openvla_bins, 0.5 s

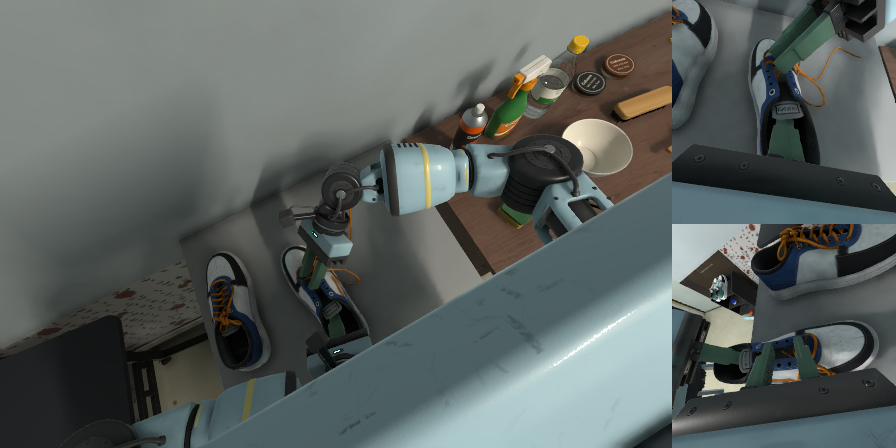R -53 109 650, -31 85 43, -55 -53 65, 28. L -2 190 632, -12 -38 92, 94 -33 -2, 0. Base. Camera 744, -11 -33 -94

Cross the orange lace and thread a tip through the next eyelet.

133 131 127 128 128 128 30 128 128 128 128 128 128 0 128 128 128
